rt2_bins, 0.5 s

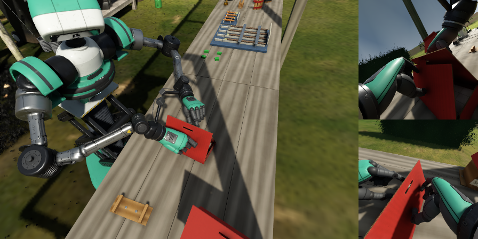R 596 -38 879, 1 48 -88, 100 2 2, 35, tips 15 12 111, 15 81 112, 6 43 74, -9 40 66, -21 39 59. L 598 38 892, 45 -51 -73, -65 37 -66, 33, tips 14 -15 126, 15 -81 127, 6 -44 70, -10 -40 62, -21 -39 56. Base. Camera 840 -454 1537, -36 57 -74, 86 51 -3

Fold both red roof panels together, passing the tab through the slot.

0 128 128 128 127 127 129 162 128 128 128 128 128 128 128 128 128 128 128 128 128 128 128 128 124 127 142 129 127 118 128 138 127 128 120 127 128 128 127 128 127 126 128 128 127 128 128 128
